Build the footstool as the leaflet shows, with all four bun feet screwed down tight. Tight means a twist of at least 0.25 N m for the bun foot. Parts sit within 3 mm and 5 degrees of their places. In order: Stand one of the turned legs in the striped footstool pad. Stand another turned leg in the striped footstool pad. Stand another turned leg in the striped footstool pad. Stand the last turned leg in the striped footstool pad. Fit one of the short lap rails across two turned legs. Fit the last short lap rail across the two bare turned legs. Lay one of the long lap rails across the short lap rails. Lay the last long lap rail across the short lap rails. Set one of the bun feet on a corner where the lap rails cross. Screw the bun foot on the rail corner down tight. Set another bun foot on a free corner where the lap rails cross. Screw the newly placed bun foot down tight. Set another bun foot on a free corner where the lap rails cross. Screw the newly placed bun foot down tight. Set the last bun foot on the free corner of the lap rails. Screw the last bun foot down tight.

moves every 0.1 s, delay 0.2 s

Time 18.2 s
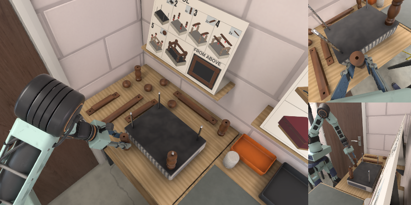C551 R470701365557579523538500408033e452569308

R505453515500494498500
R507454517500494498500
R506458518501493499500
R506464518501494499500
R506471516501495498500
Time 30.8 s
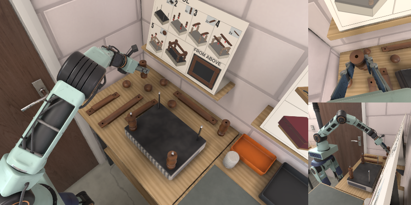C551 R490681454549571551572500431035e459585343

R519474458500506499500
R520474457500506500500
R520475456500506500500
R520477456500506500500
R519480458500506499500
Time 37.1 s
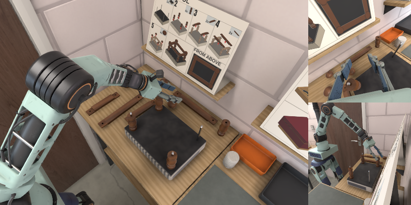C551 R530674403575563522528500404062e462574325

R545518484501510495500
R544519484501510495500
R544520484501510494500
R544521485501509495500
R541522486500508496500
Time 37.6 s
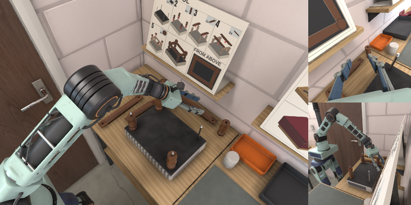C551 R555684394583555507508500400062e473588330

R535523489500506496500e516534507
R526522493500504497500
R517519496500502499500
R509511499
R503505500
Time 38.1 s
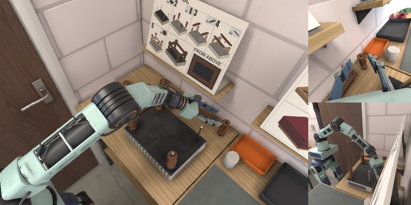C551 R574696388587549496495500400062e480604334

hold
hold
hold
R504506500
R509513500
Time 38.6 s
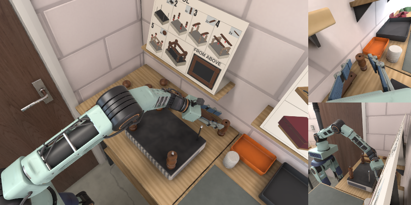C551 R575698388587549496495500400062e481606334

R513521500500500499500
R515525500
R515525500
R513521500500500500500
R510516499e505520501
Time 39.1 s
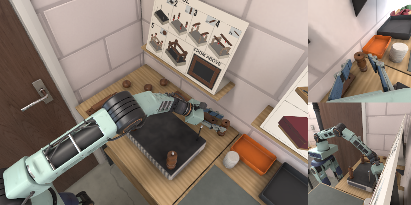C551 R581708388587549496495500400062e483617336

R507513499e504515499
R504508499e502508499
hold
R500500500
hold
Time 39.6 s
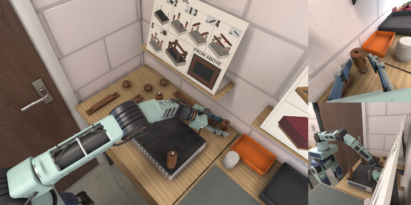C551 R586715387587549495495500400062e485624336

R500500500500500500460
R500500500500500500460
R500500500500500500460
R500500500500500500460
R500500500500500500464
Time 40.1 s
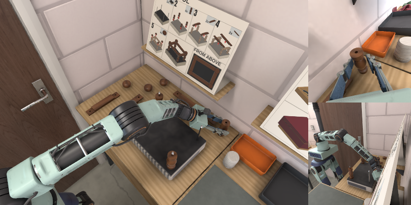C551 R586715387587549496495500400036e485624336

hold
R500499500
R499492500
R498482500
R493469497
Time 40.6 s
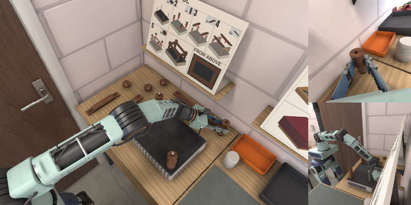C551 R585713387587549496495500400033e485623336

R487461495500499500500e496460488
R481456492499497500500
R478454488499497499500
R475455485500496499500
R473457483500495499500e483451476
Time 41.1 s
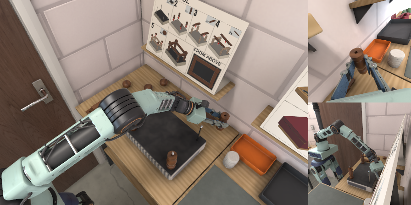C551 R577693384588548499499500400033e481600330

R472459481499495499500e480453474
R471460481500494499500e476455474
R471463481500494499500e474458474
R471467481500494499500
R474472484500494499500
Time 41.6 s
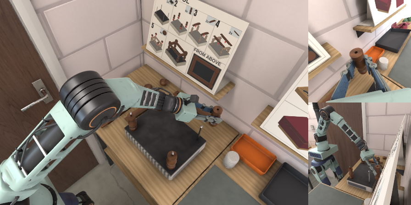C551 R562671374588546509510500401033e469575316

R477480486500495499500
R482492489500496499500
R487501493
R494504496500499500500
hold
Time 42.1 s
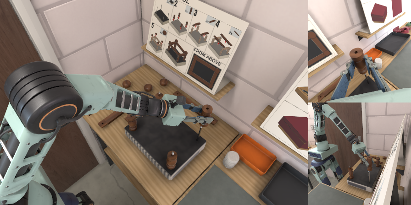C551 R550663368588544517519500402033e459564308

hold
hold
hold
R501502500
R501504499500500499500
R500505499
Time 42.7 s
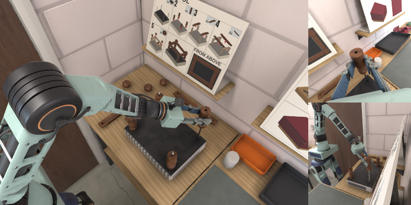C551 R550664367588544517519500402033e459564308

R499506500
R500505500
R500505500
R498505500
R498505500
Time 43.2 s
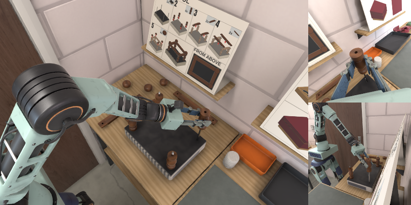C551 R550666367588543517519500402033e461566309

R498504500
R499505500500500501500
R500506500500500502500
R501505500
hold
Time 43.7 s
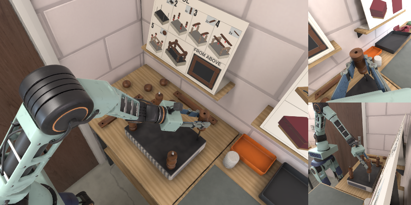C551 R550669367588544517519500402033e463567310

R500500500499500501500
hold
R499500500500500500500
hold
hold
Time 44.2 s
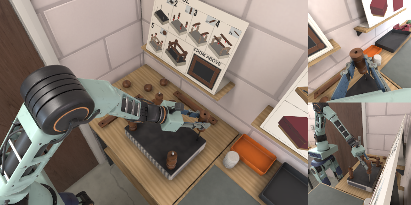C551 R550670367588545517519500402033e463568310

hold
R501507500500500502500
R502515501499500504500
R501526501
R500532500500500501500
R500537500e524526507
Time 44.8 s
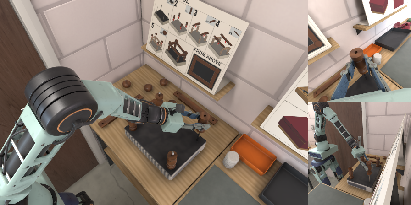C551 R550674367586548517519500402033e466571311

R500537500e523527506
R500530500e518523506
R499522500
R499517500
R500514500
